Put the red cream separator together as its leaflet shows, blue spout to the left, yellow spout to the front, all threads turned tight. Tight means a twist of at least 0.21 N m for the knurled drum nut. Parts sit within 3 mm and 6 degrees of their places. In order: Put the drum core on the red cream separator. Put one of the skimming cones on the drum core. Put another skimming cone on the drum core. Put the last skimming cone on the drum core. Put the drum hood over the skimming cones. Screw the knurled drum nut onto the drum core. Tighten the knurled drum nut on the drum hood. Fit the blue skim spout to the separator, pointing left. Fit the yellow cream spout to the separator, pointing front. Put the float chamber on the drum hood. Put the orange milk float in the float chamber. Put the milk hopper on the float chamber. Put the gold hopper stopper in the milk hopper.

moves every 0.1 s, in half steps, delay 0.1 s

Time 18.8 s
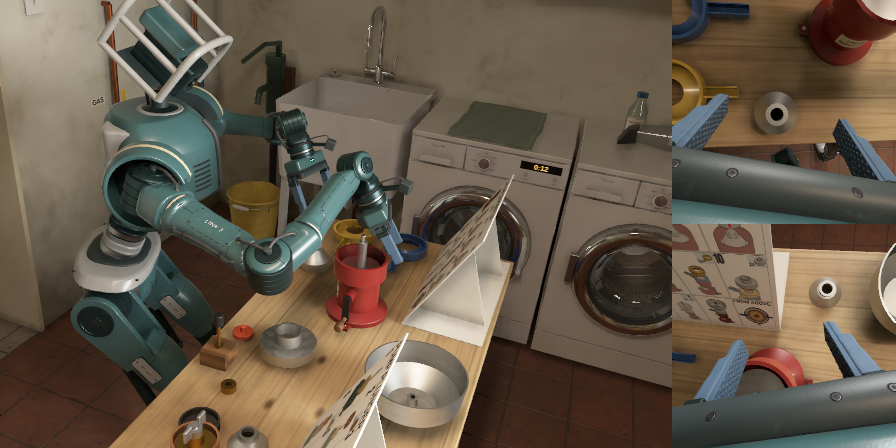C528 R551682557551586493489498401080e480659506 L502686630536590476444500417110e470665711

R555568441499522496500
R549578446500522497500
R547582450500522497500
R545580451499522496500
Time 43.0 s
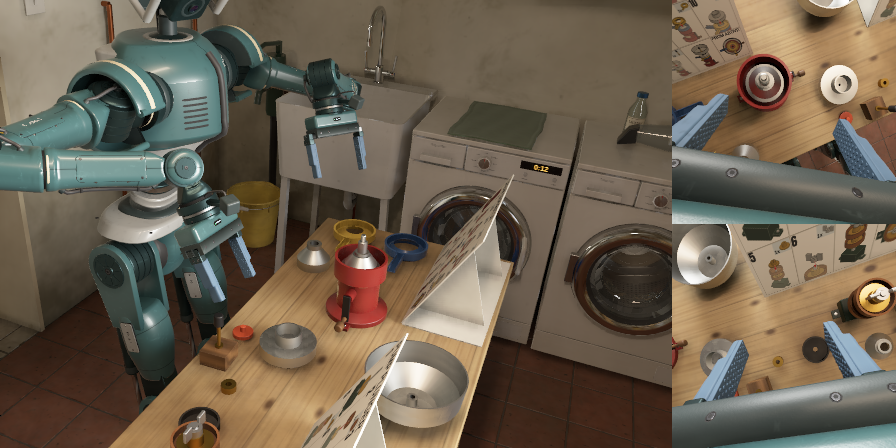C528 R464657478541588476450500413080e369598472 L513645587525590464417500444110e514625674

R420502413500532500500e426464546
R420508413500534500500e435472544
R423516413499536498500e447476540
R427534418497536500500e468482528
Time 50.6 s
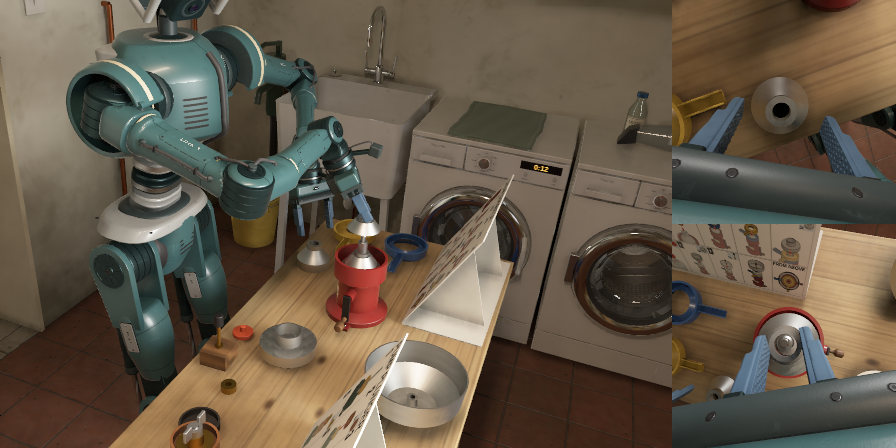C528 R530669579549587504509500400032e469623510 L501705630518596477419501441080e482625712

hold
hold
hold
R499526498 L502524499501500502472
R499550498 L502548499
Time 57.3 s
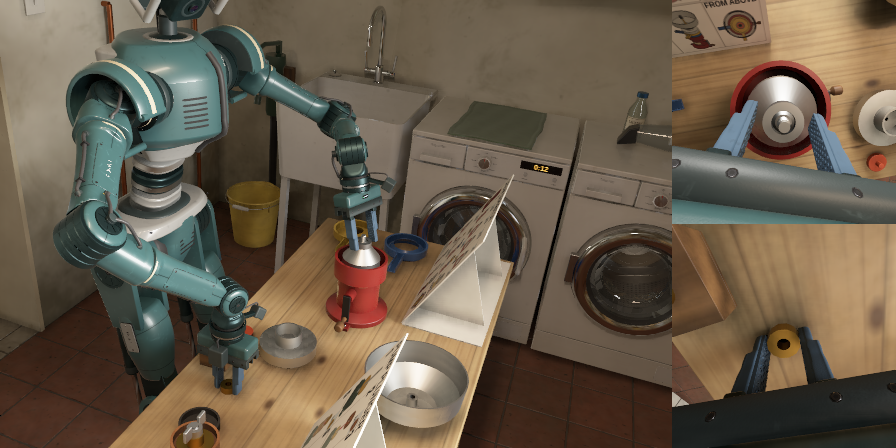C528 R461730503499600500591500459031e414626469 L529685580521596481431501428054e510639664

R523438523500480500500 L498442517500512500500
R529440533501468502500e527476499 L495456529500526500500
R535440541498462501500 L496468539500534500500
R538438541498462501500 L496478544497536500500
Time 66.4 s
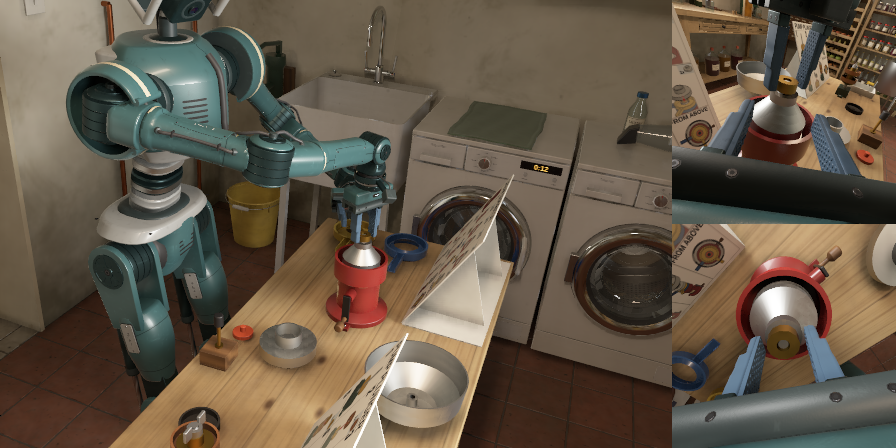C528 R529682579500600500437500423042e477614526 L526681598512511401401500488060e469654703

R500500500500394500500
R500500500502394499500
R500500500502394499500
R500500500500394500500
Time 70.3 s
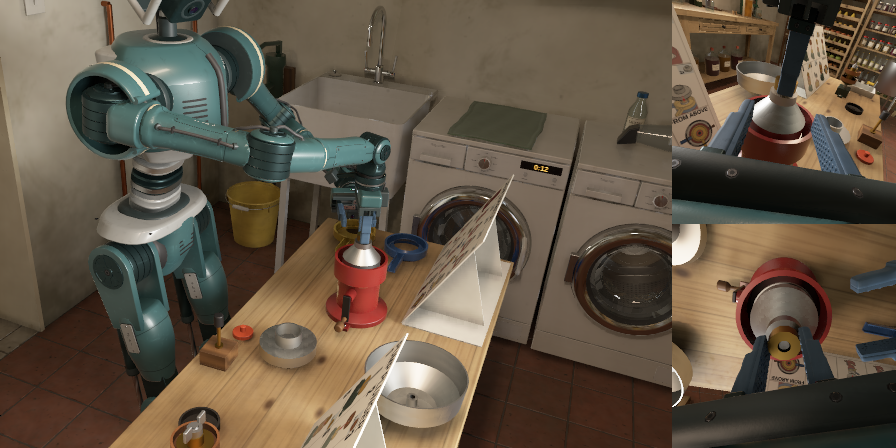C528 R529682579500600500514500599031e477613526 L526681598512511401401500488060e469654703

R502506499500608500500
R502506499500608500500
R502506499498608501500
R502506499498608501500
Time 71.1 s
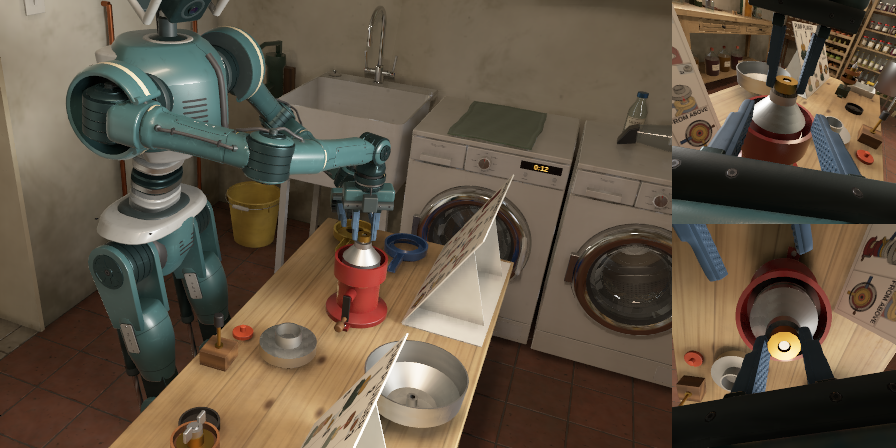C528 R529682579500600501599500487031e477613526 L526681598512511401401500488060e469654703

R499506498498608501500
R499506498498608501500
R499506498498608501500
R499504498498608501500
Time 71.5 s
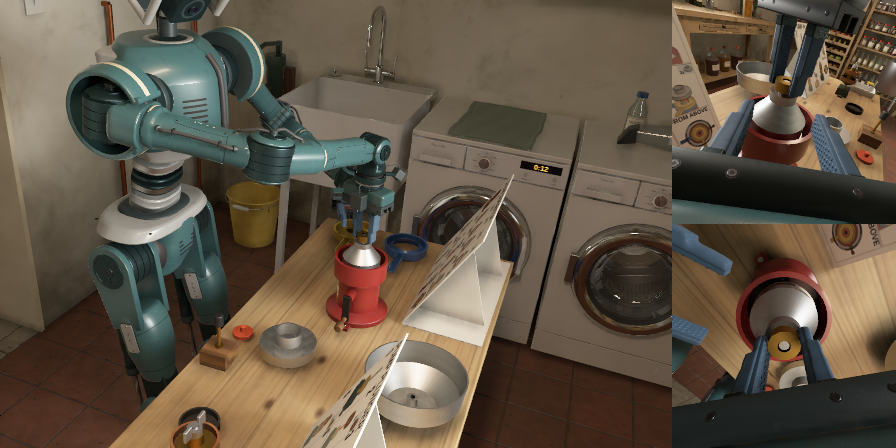C528 R529682579501600500562500421031e477614526 L526681598512511401401500488060e469654703

R499504498501608502500
R499504498501608502500
R499504498501606502500
R497504500498608501500
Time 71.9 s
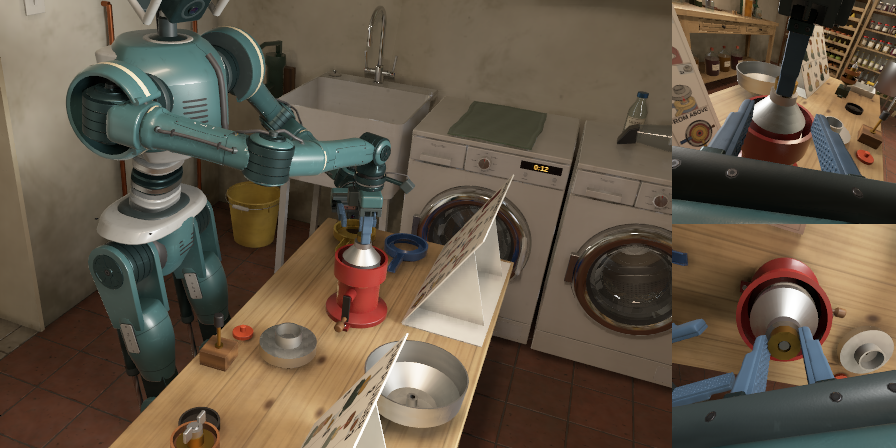C528 R529682579501600501488501401031e477614526 L526681598512511401401500488060e469654703

R498504501498608501500
R498504501501608502500
R500504500501608502500
R500504500500608500500
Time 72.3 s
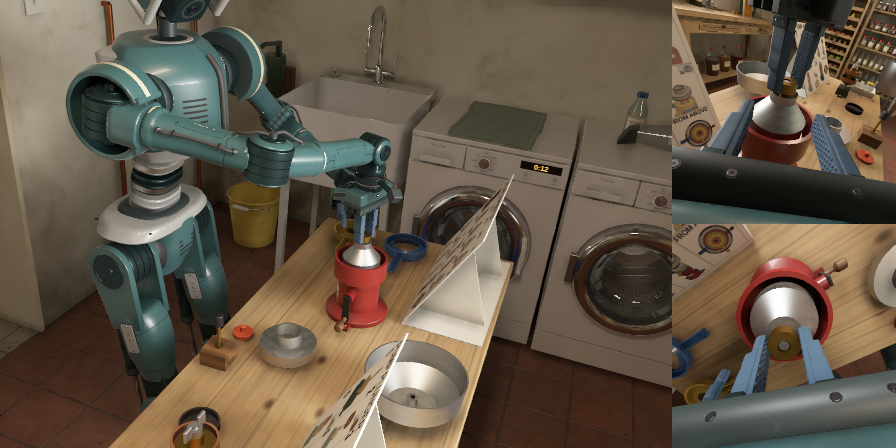C528 R529682579500600500422500438031e477615526 L526681598512511401401500488060e469654703

R498504501500608500500
R500504500500608500500
R500504500500606500500
R500504500500608500500
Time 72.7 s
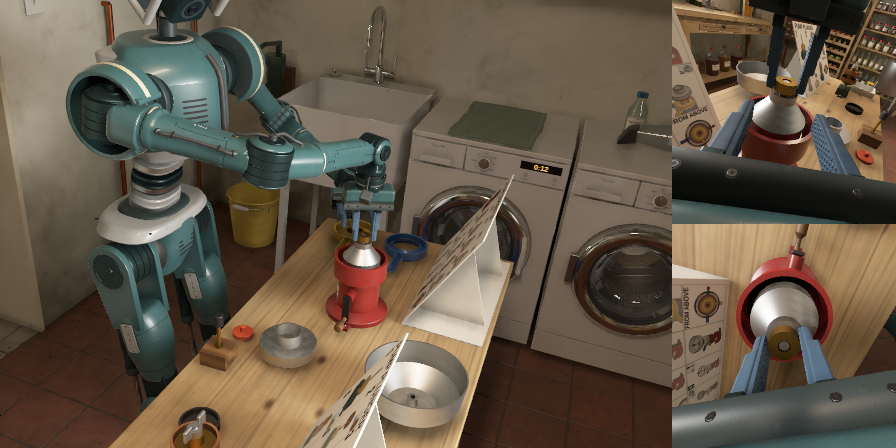C528 R529682579500600500401500510031e477616526 L526681598512511401401500488060e469654703

R500502500500584500500
R501502502500544500500
hold
hold
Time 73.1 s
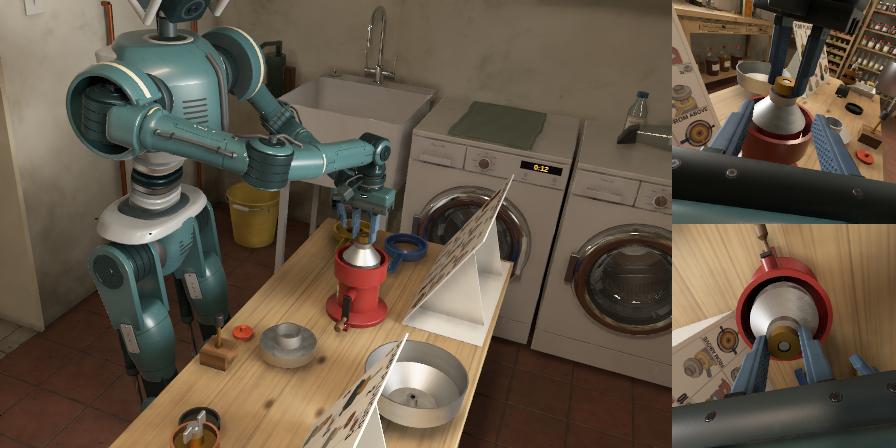C528 R529682579500600500412500547031e477616526 L526681598512511401401500488060e469654703

R500500500500500500511
R500500500500492500500
R500498500500456500500
R500498500502418499500
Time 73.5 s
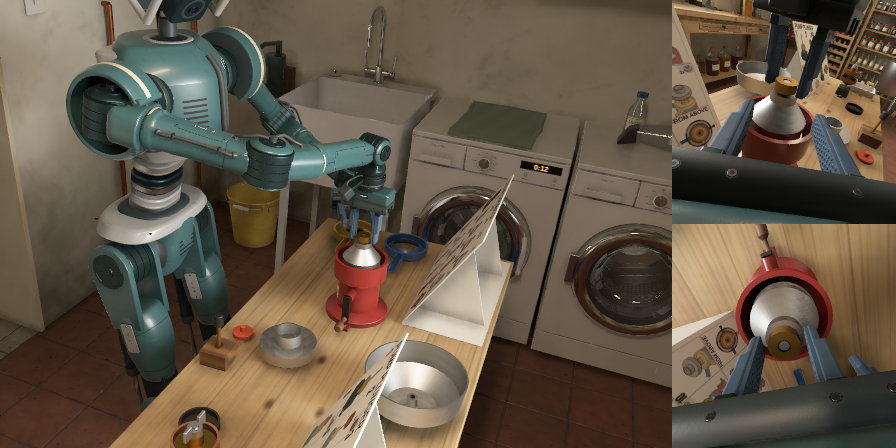C528 R529682579500600500406500535042e477616526 L526681598512511401401500488060e469654703

R500500500502398499500
R500500500500394500500
R500500500500394500500
R500500500500394500500
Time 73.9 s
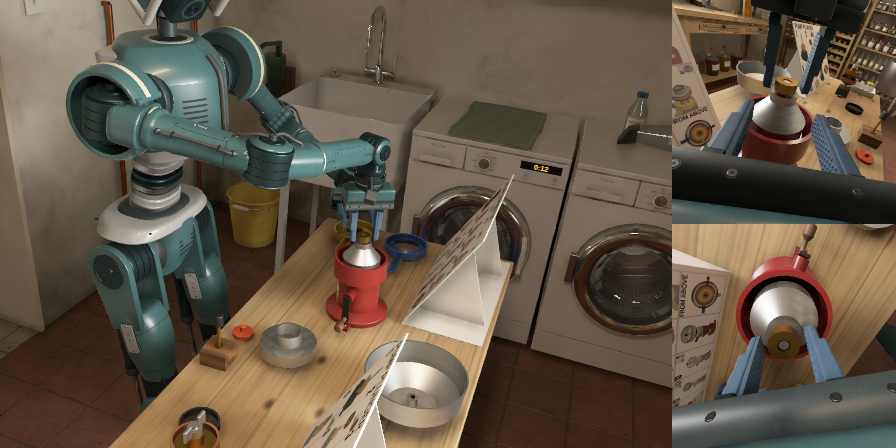C528 R529682579500600500408500461042e477615526 L526681598512511401401500488060e469654703

R500500500500394500500
R500500500500394500500
R500500500500396500500
R500500500502396499500
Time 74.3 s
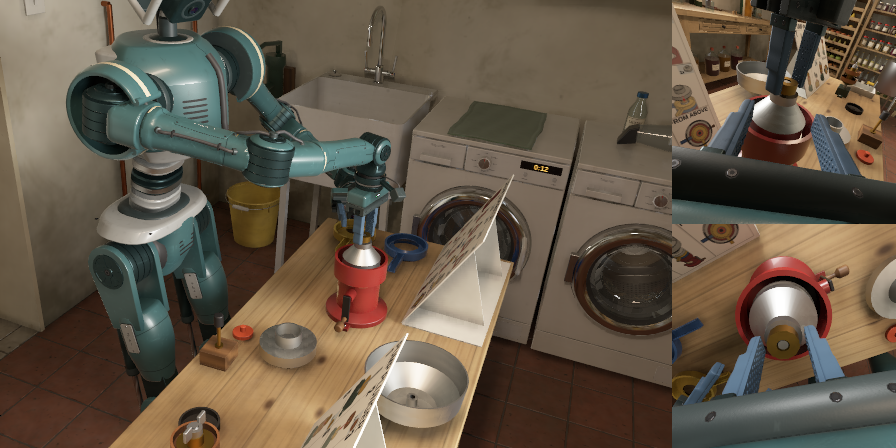C528 R529682579500600500462500408042e477615526 L526681598512511401401500488060e469654703

R500500500502394499500
R500500500500394500500
R500500500500394500500
R500500500500394500500
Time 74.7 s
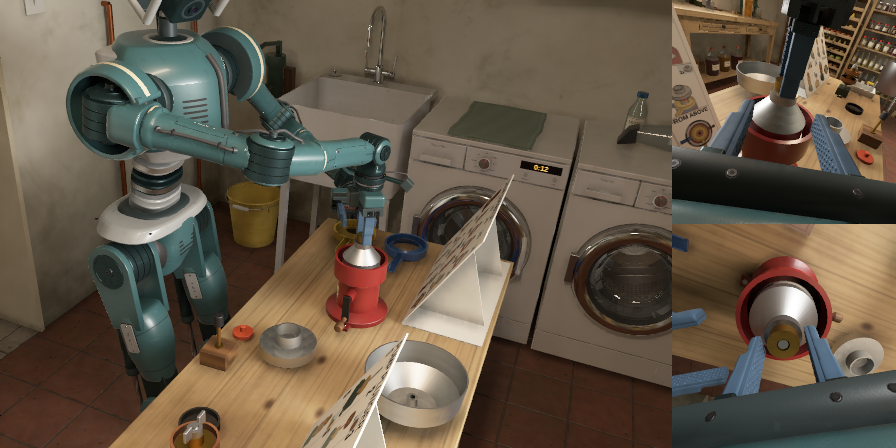C528 R529682579500600500537500407042e477614526 L526681598512511401401500488060e469654703

R500500500500394500500
R500500500500394500500
R500502500500394500500
R500502500500394500500
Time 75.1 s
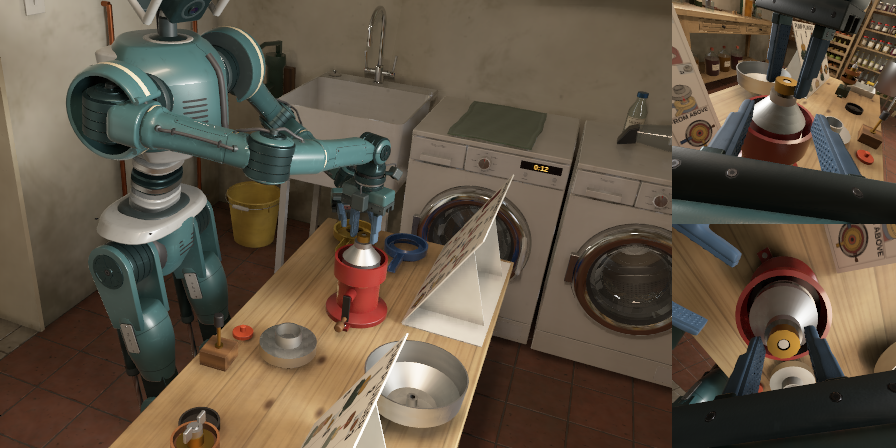C528 R529682579500600500592500460042e477613526 L526681598512511401401500488060e469654703

R500500500500394500500
R500498500503396500500
R500500500501394502500
R500500500500394500500
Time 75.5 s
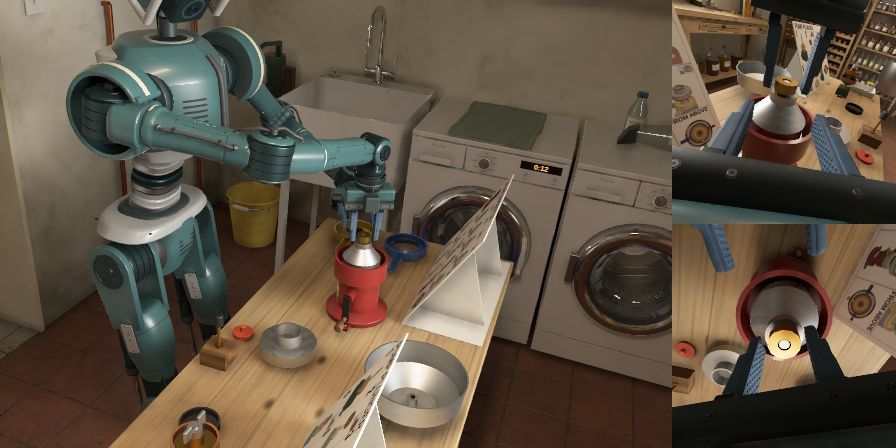C528 R529682578500600500593500536042e477613526 L526681598512511401401500488060e469654703

R498500501500394500500
R500500500502394499500
R500500500502394499500
R500500500500394500500
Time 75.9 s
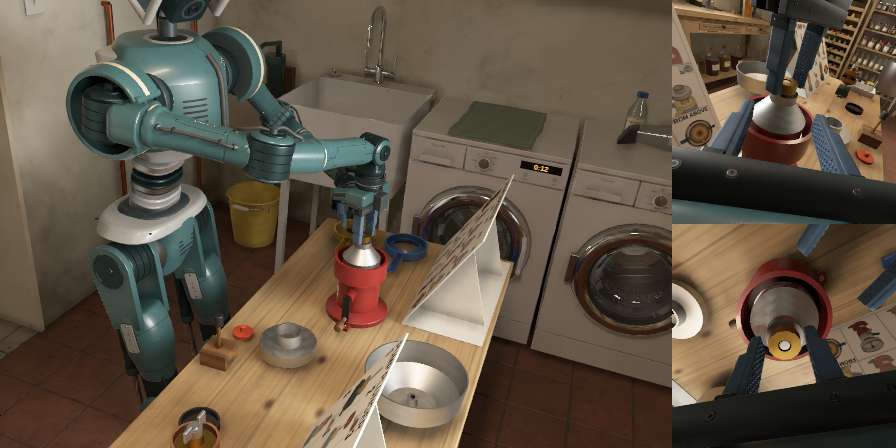C528 R529682579500600501541499591042e477613526 L526681598512511401401500488060e469654703

R500500500500394500500
R500500500500394500500
R500500500500394500500
R500500500500402500500
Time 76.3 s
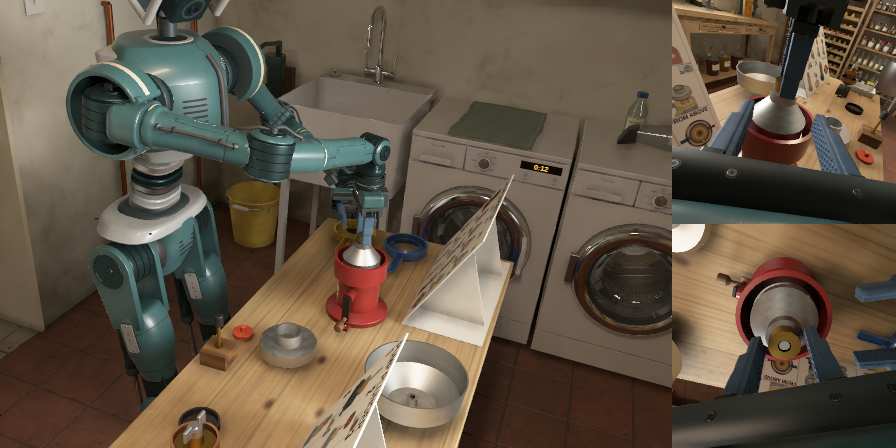C528 R529682579500600500465500594042e477612526 L526681598512511401401500488060e469654703

R500500500500438500500
R500500500500476500500
hold
hold
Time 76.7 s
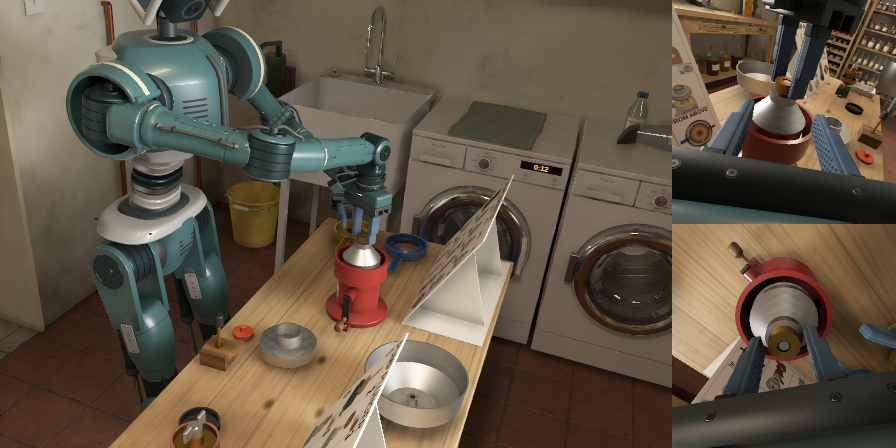C528 R529682579500600500440500580042e477612526 L526681598512511401401500488060e469654703

hold
hold
hold
R500502500
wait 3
R500500500500500500479
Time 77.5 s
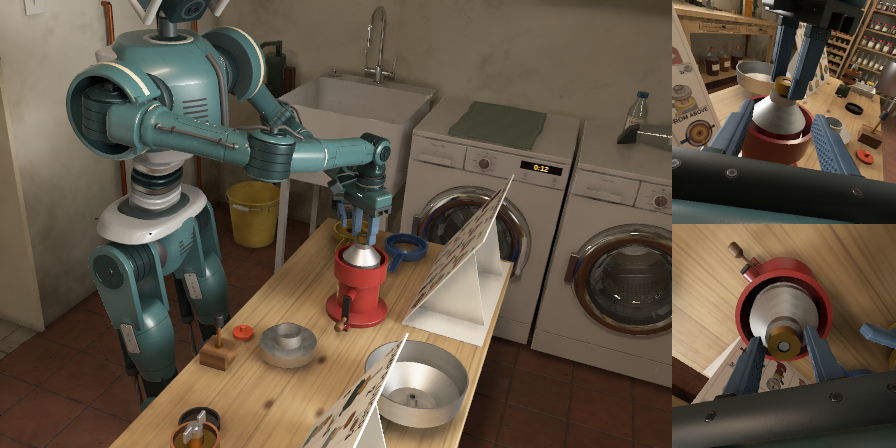C528 R529682579500600500440500580042e477612526 L526681598512511401401500488060e469654703

hold
hold
hold
R500502500
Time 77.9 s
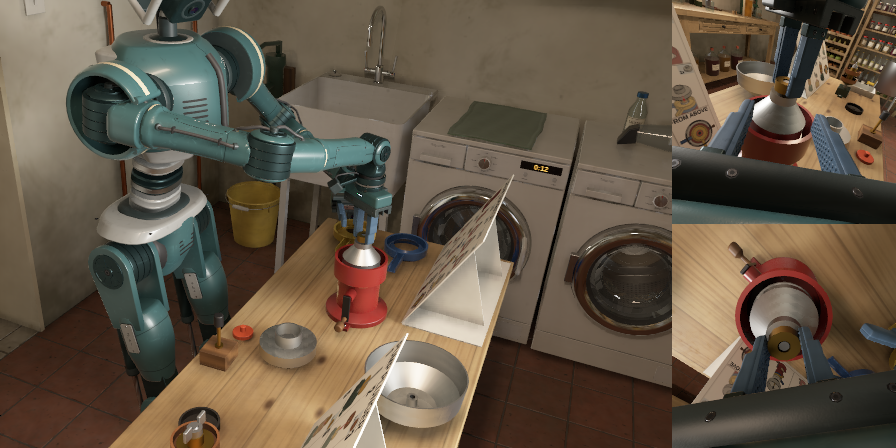C528 R529682579500600500440500580031e477612526 L526681598512511401401500488060e469654703

R500506500
R500508500500524500500
R500508500500564500500
R500508500500594500500
R500508500500606500500
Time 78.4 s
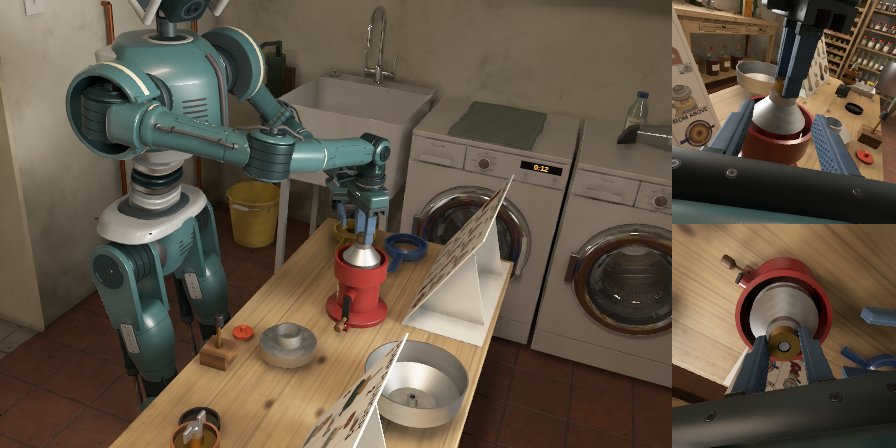C528 R529682579500600501476500597031e477613526 L526681598512511401401500488060e469654703

R502508499498608501500
R502508499498608501500
R502506499500608500500
R502506499500608500500
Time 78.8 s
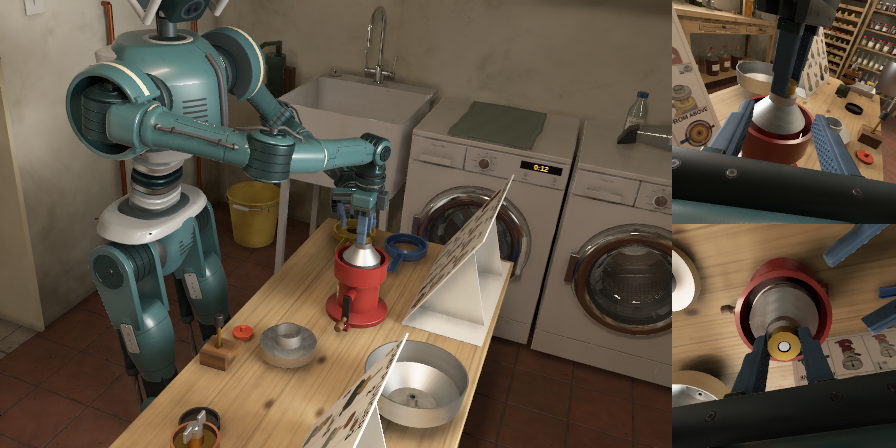C528 R529683579500600501551499586031e477613526 L526681598512511401401500488060e469654703

R502506499498608501500
R502506499498608501500
R500506497500608500500
R500506497500608500500
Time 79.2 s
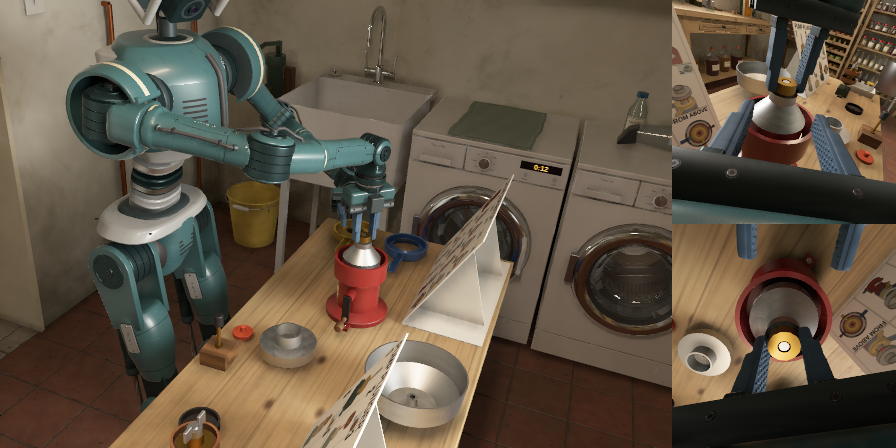C528 R529683579500600501597500526031e477613526 L526681598512511401401500488060e469654703

R500506497498608501500
R499506498498608501500
R499506498498608501500
R499506498498606501500
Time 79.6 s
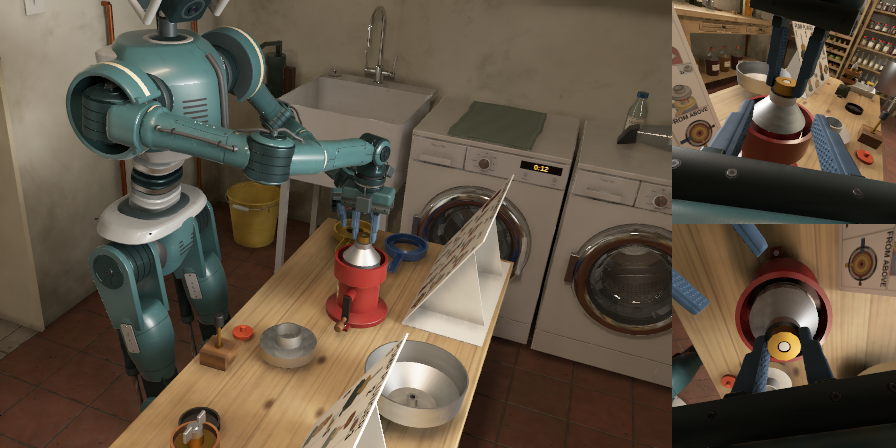C528 R529683579501600500587500450031e477614526 L526681598512511401401500488060e469654703

R499506498500608503500
R499506498501608502500
R499506498501608502500
R499506498498608501500
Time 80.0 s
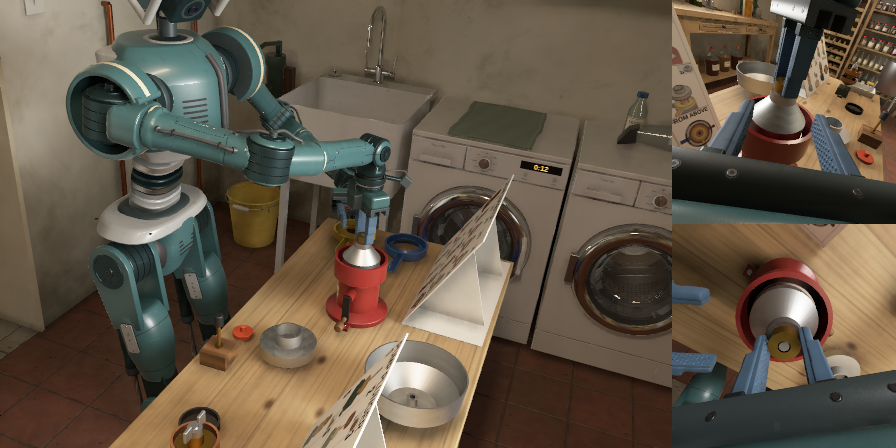C528 R529683579501600501527500404031e477614526 L526681598512511401401500488060e469654703

R500506500498608501500
R499504498501606502500
R499504498501608502500
R500504500500608500500
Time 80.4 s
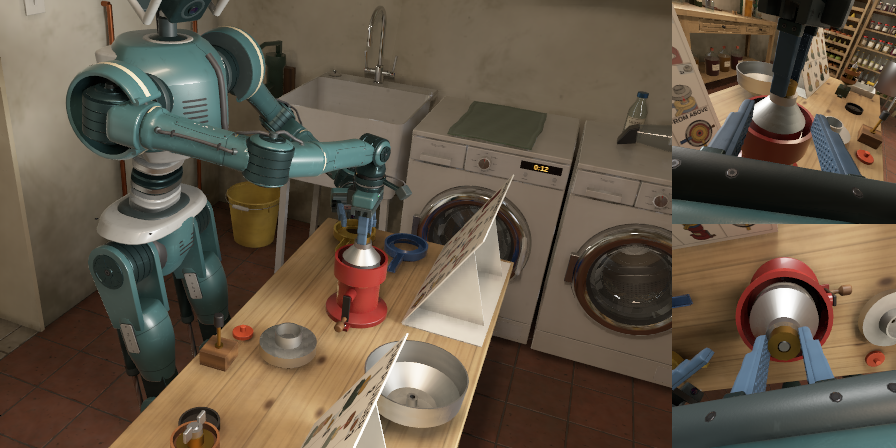C528 R529683579500600501451501413031e477615526 L526681598512511401401500488060e469654703

R498504501498606501500
R500504500500606500500
R500504500500608500500
R500504500500608500500
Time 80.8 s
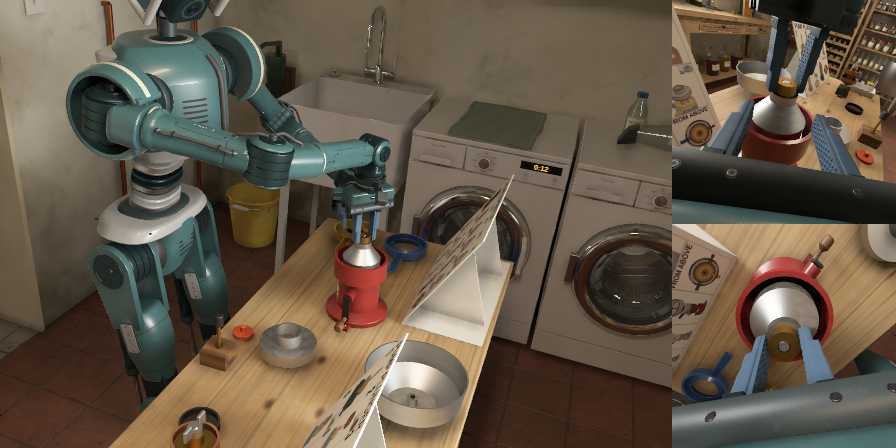C528 R529683579500600500404500472031e477616526 L526681598512511401401500488060e469654703

R500504500500608500500
R500504500500606500500
R500504500500584500500
R501504502500542500500
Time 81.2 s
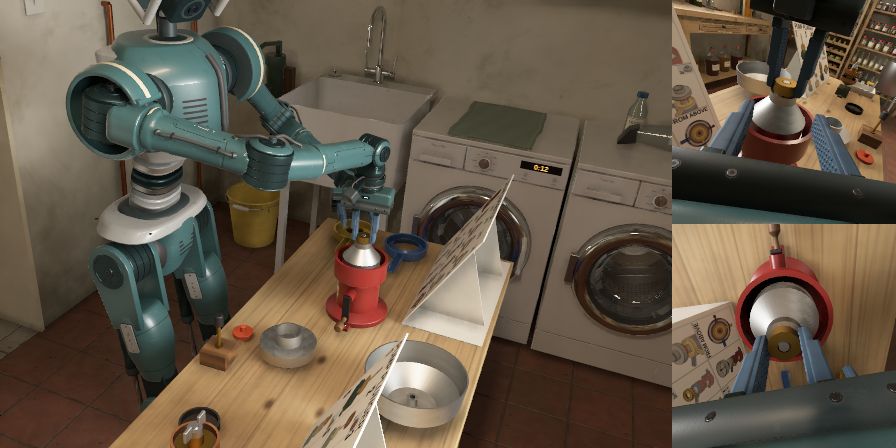C528 R529683579500600500409500542031e477617526 L526681598512511401401500488060e469654703

hold
R501504502500502500500
hold
R500502500500502500511
R500500500
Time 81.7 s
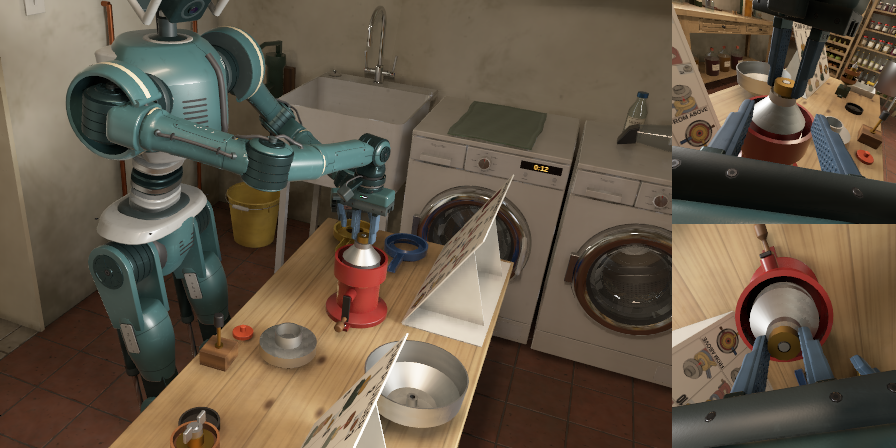C528 R529683579500600500411500547031e477617526 L526681598512511401401500488060e469654703

R500500500500476500500
R500498500500434500500
R500498500502404499500
R500500500500394500500
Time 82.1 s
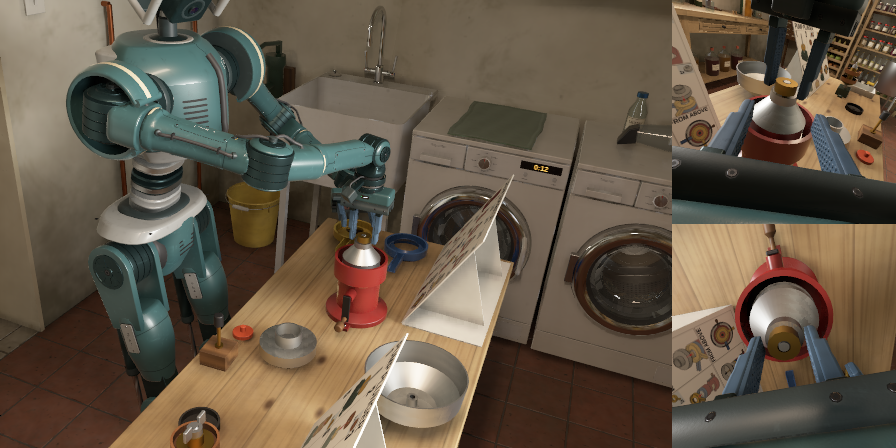C528 R529683579500600500402500518042e477616526 L526681598512511401401500488060e469654703

R500500500500394500500
R500500500500394500500
R500500500500394500500
R500502500500392500500
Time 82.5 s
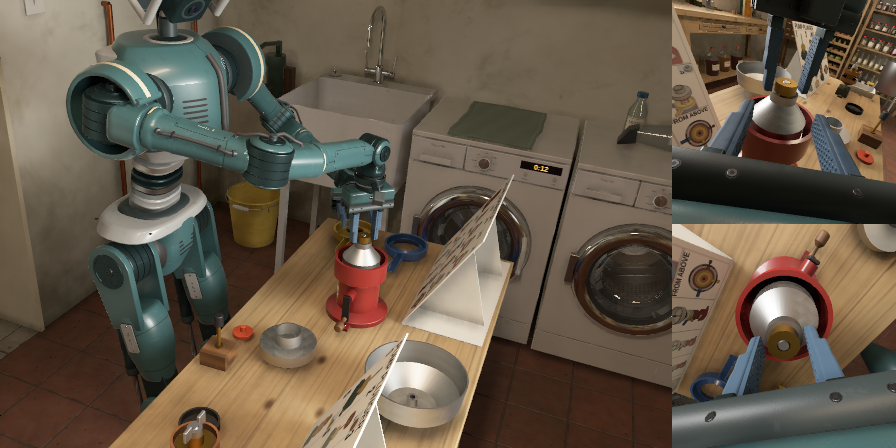C528 R529683579500600500418500443042e477615526 L526681598512511401401500488060e469654703

R500500500500392500500
R500500500500394500500
R500500500500394500500
R500500500500394500500
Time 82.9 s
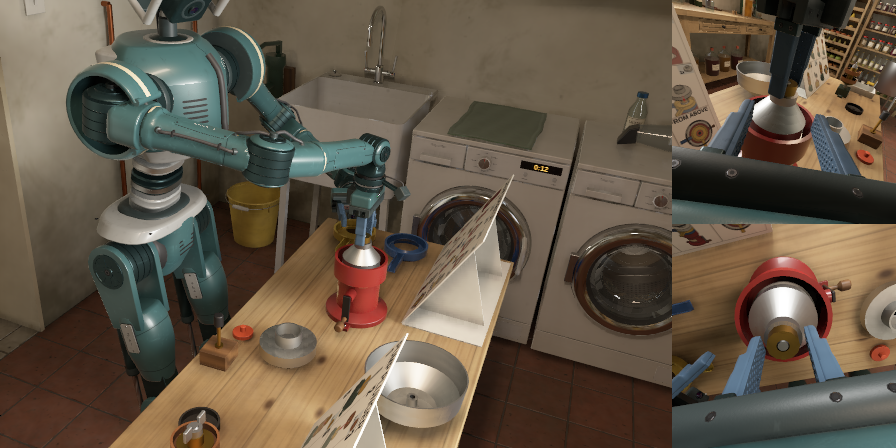C528 R529683579500600500482500402042e477615526 L526681598512511401401500488060e469654703

R500500500500394500500
R500500500501392502500
R500500500501392502500
R500500500502392499500
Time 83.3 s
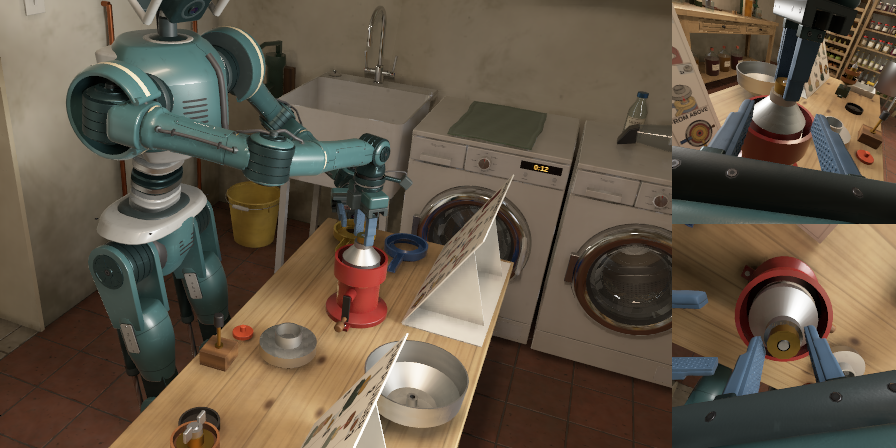C528 R529683579500600500557500418042e477614527 L526681598512511401401500488060e469654703

R500500500502394499500
R500500500500394500500
R500500500500394500500
R500500500500392500500
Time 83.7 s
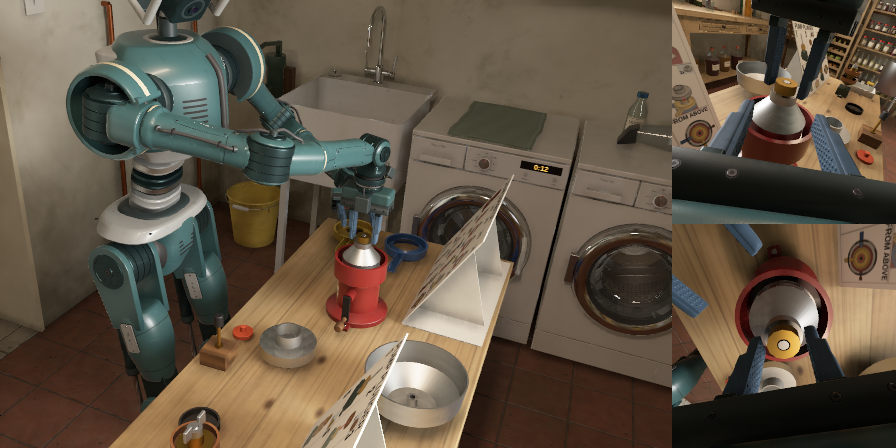C528 R529683579500600500598500482042e477614526 L526681598512511401401500488060e469654703

R500500500500392500500
R501500502500394500500
R500500500500394500500
R500500500501394502500
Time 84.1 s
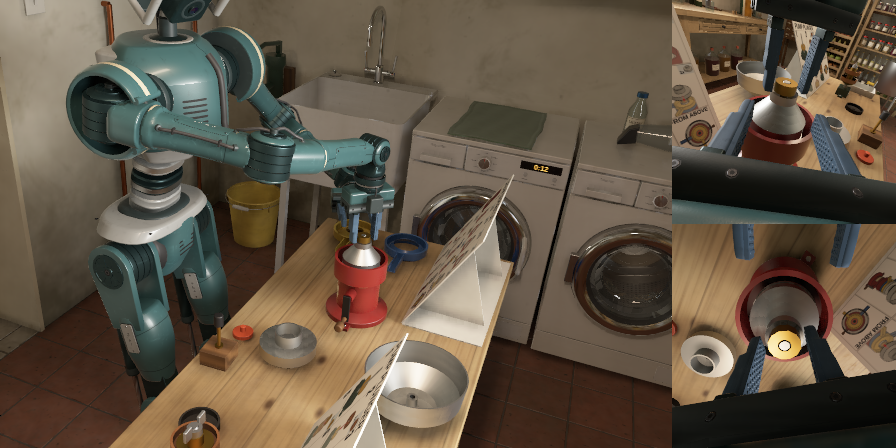C528 R529683579500600500582500557042e477613527 L526681598512511401401500488060e469654703

R500500500501394502500
R500500500502392499500
R500502500502392499500
R500500500500394500500
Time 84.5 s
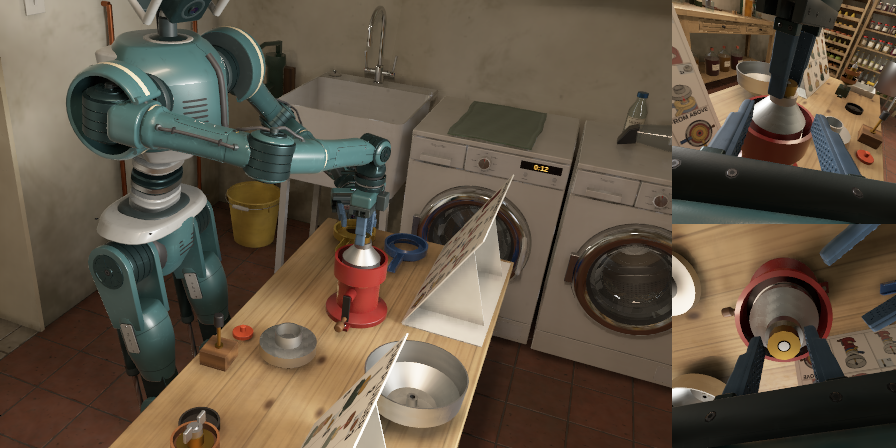C528 R529683579500600501517499598042e477613526 L526681598512511401401500488060e469654703

R500500500500418500500
R500500500500458500500
hold
hold
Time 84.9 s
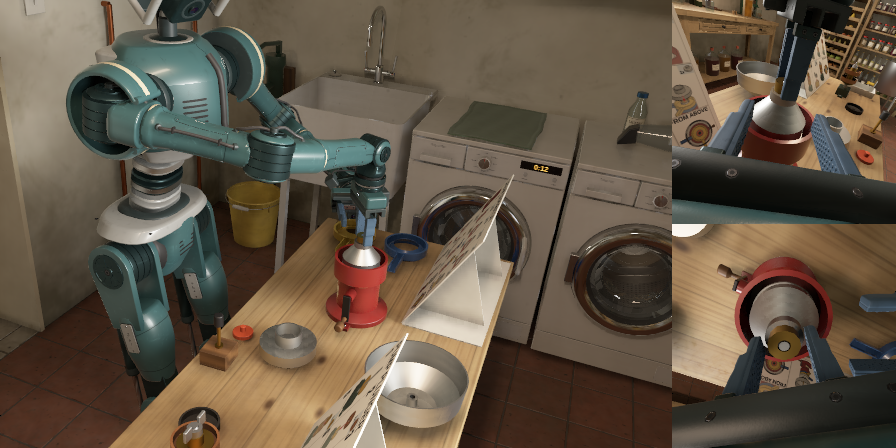C528 R529683579500600501470499595042e477613526 L526681598512511401401500488060e469654703

R500500500500500500479
hold
hold
hold
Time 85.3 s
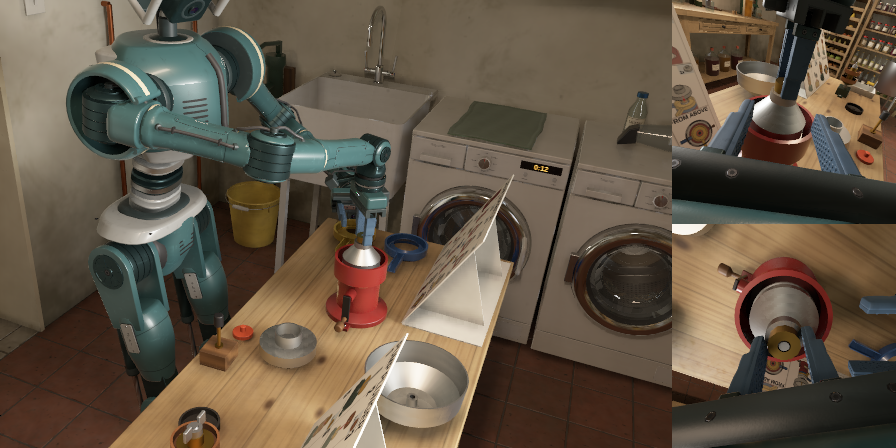C528 R529683579500600501470499595031e477613526 L526681598512511401401500488060e469654703

hold
R500504500
R500506500500508500500
R500508500500542500500
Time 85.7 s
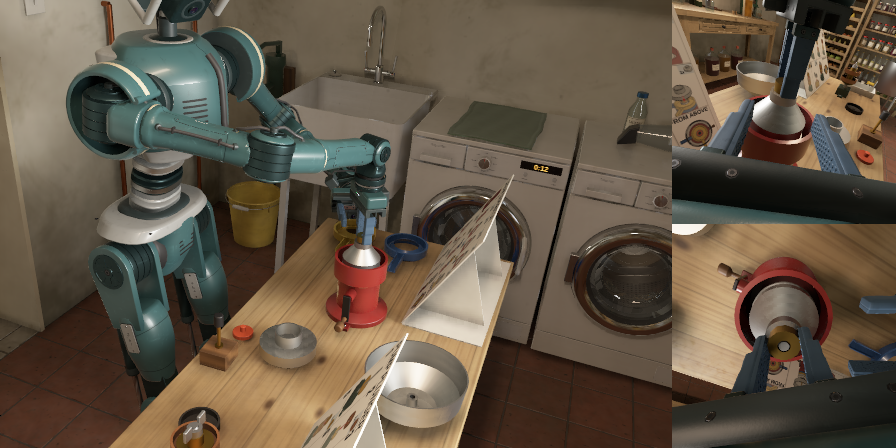C528 R529683579500600501472500596031e477613526 L526681598512511401401500488060e469654703

R500508500500578500500
R500508500498598501500
R500508500498602501500
R500508500500602500500
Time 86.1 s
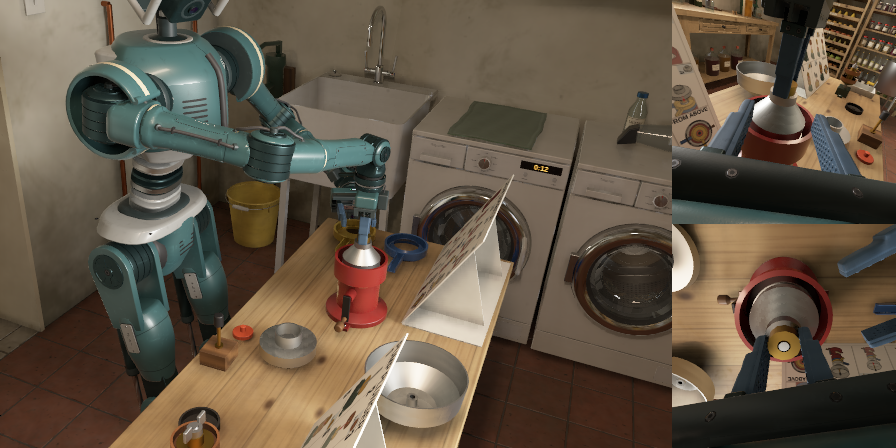C528 R529683579500600500535500594031e477613527 L526681598512511401401500488060e469654703

R500506500500602500500
R500506500500602500500
R500506500500602500500
R500506500500602500500
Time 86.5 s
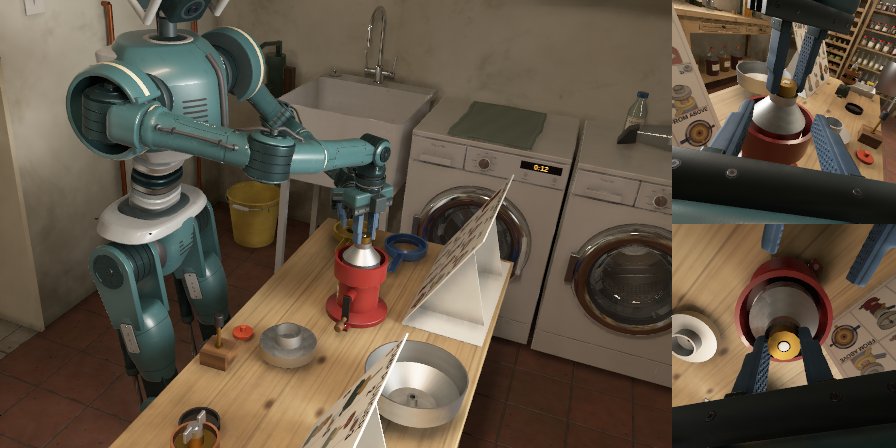C528 R529683579500600500589500546031e477613527 L526681598512511401401500488060e469654703

R500506500500602500500
R500506500500602500500
R500506500500602500500
R500506500500604500500
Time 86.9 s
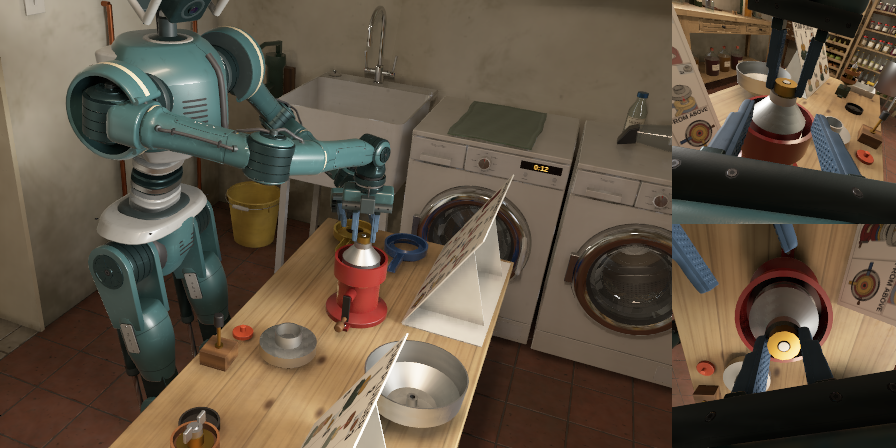C528 R529683579500600500597500475031e477614526 L526681598512511401401500488060e469654703

R500506500500604500500 L502502496
R500506500500602500500 L502502480498502501500
R500506500500596500500 L503504462
R502506499500560500500 L505504452
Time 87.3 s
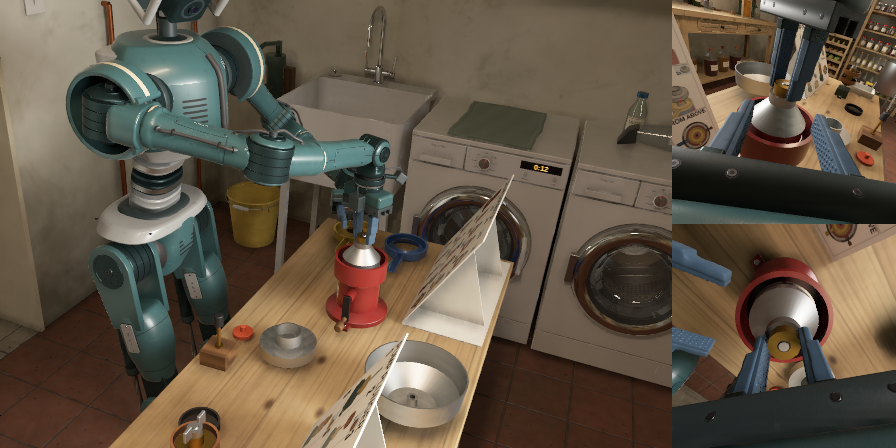C528 R529683579501600500555500416031e477614526 L527681594511510401401500489060e470656700

R500506500501524502500 L506504447
L506504447
L507504448
L505504455
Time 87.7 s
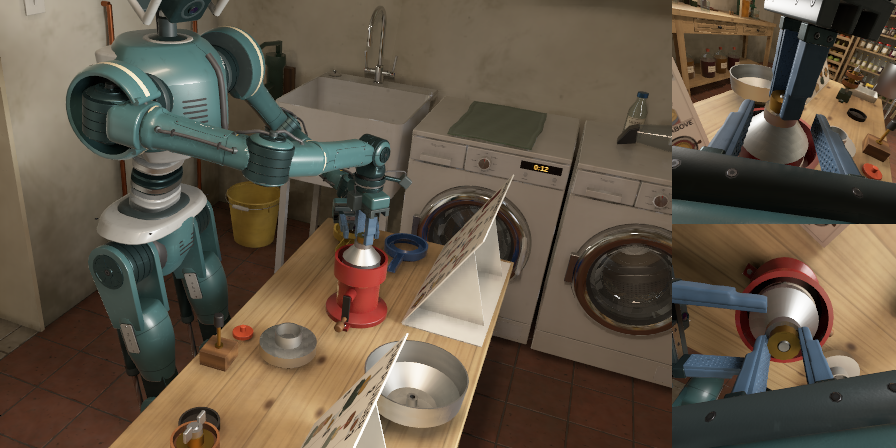C528 R529683579500600500546500411030e477614526 L528682583511510401401500489060e475659693

L504504463
L502502480
hold
hold
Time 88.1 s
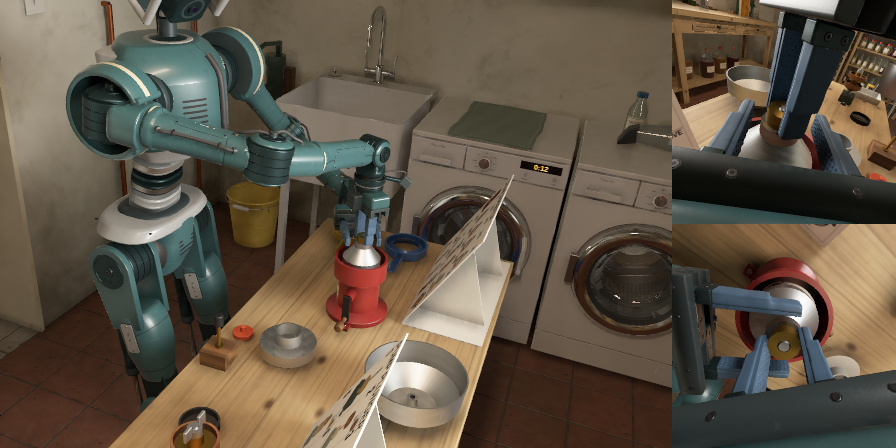C528 R529683579500600500546500411030e477614526 L528683578511510401401500489060e477661689

hold
hold
hold
L503502500
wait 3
L500500500500500500468
hold
